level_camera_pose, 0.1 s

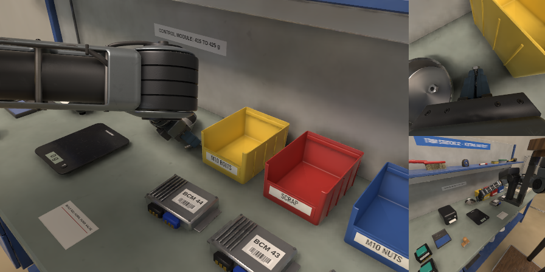R -28 522 806, 57 77 28, 45 0 -89, 8. Camera 542, 0 53 85, 100 0 0
R493630452557577528545500411008

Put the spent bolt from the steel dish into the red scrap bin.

R493629451557577528545500411000
